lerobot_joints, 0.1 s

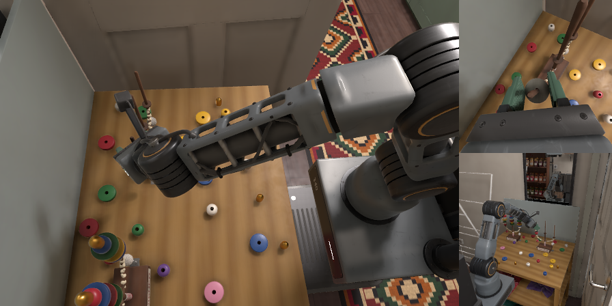R joints -2 24 98 -57 42 -89, 611 -86 199, 46 -54 -71, -77 -64 0, 42. Torso joints 429. Base. Camera 478 187 716, -9 -43 -90, -99 9 6
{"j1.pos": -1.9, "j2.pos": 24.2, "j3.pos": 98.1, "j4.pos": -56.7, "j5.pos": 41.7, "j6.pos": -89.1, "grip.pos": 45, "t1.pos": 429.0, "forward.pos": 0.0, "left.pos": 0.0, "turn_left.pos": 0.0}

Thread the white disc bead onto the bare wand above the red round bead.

{"j1.pos": -1.9, "j2.pos": 25.3, "j3.pos": 98.8, "j4.pos": -58.5, "j5.pos": 40.7, "j6.pos": -86.6, "grip.pos": 56, "t1.pos": 429.1, "forward.pos": 0.0, "left.pos": 0.0, "turn_left.pos": 0.0}
